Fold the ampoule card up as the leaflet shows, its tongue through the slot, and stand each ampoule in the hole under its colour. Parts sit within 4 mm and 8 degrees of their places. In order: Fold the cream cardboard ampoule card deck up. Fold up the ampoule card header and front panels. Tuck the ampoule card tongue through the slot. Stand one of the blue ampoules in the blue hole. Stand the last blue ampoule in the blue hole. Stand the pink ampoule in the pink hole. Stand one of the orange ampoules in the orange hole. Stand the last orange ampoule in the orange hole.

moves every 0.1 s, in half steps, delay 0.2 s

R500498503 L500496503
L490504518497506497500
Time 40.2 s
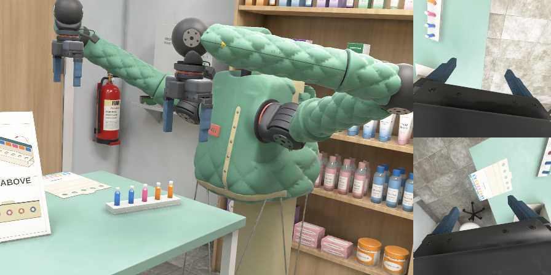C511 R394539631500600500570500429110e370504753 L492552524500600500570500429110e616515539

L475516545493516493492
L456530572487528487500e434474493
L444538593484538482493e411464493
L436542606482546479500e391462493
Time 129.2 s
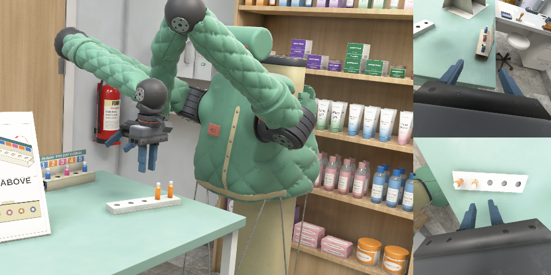C511 R467593587499600501439500420028e386509681 L430591653446546429420501560080e485478607

R513508496
hold
hold
hold
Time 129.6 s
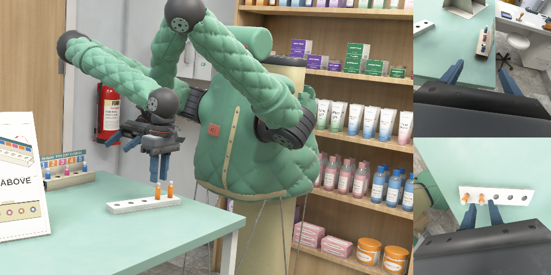C511 R473597584500600501439500420028e391511673 L430591653446546429420501561080e485478607

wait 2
R504514501e500510494
R504530504
R504536501
R503530500
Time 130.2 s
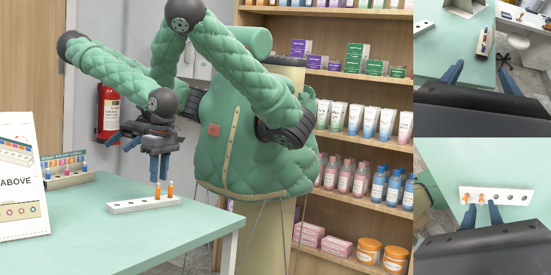C511 R473598584500600500439500420028e391511673 L430591653446545429420501560080e485478607

R503518500
R501510501
hold
hold
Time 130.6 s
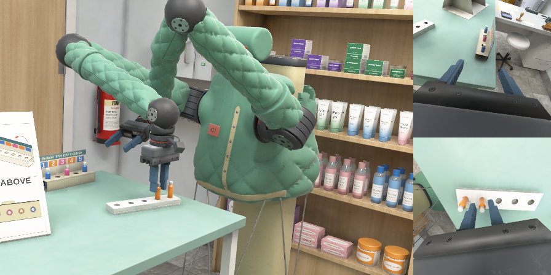C511 R474604585500600500439500420028e391514671 L430591653446546429420501561080e485479607

R503496500500500500482
hold
R503498500
hold
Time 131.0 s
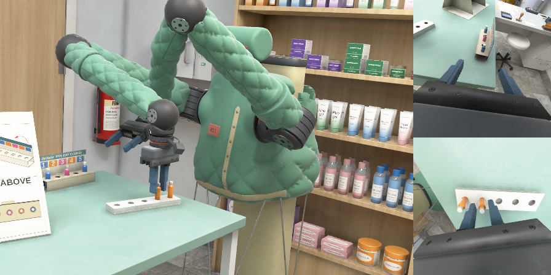C511 R473605585500600500439500420028e390514671 L430591653446545429420501561080e485478607

hold
hold
R503476500
R501454501
R492434503
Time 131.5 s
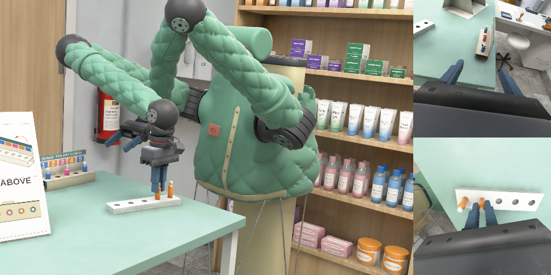C511 R473605585500600500439500420014e390514671 L430591653446545429420501561080e485478607

R479428507e489476531
R446438517e473482552
R415460528e455500571
R390478537e443514585
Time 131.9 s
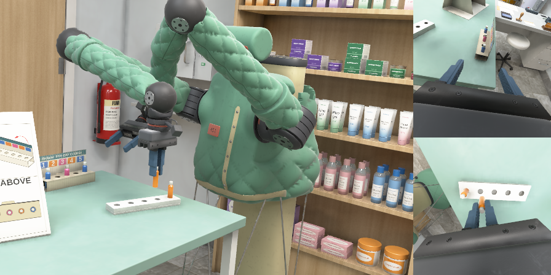C511 R470592586500600500440500420014e390509676 L430591653446545429420501561080e485478607

R381488540e443522588
R377494541e446524591
R381496540e452526588
R383498538e458528585
